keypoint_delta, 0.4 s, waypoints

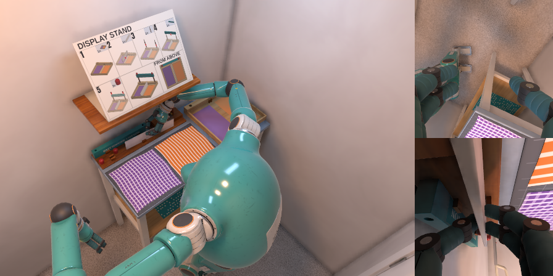R -199 1215 1009, -52 76 -39, 62 2 -79, 0, tips 0 -11 144, 12 7 146, -12 7 146. L -324 1123 398, 15 99 -1, -89 14 43, 60, tips 0 39 146, 12 -38 146, -12 -38 146. Base. Camera 1270, 7 77 63, 100 -8 0

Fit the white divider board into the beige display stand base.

R499476501502499497497499504t500526484i500479489m500478488 L500500500496501502504500498t500500500i500500500m500500500 B500500500
